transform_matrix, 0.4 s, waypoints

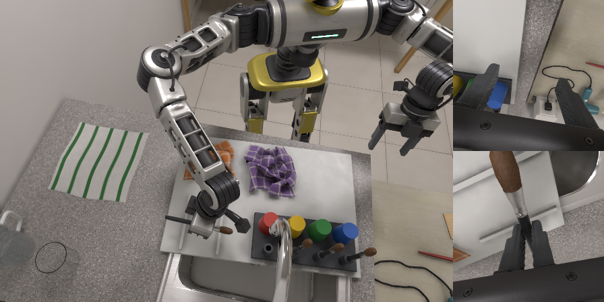R 519 -402 266, 4 -28 -96, 91 -40 15, 10. L 417 111 353, 24 -10 -97, 35 94 0, 72. Base. Camera 702 -379 1011, -45 10 -89, 16 99 3
right matrix: 0.421 0.906 0.038 0.519 0.876 -0.395 -0.277 -0.402 -0.236 0.150 -0.960 0.266; gripper: 0.010
left matrix: -0.905 0.350 0.244 0.417 0.337 0.937 -0.096 0.111 -0.262 -0.005 -0.965 0.353; gripper: 0.072
base: 0.000 0.000 0.000

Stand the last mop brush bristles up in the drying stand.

right matrix: 0.656 0.672 0.342 0.459 0.751 -0.626 -0.210 -0.365 0.074 0.395 -0.916 0.313; gripper: 0.008
left matrix: -0.904 0.350 0.245 0.416 0.336 0.937 -0.095 0.111 -0.262 -0.004 -0.965 0.353
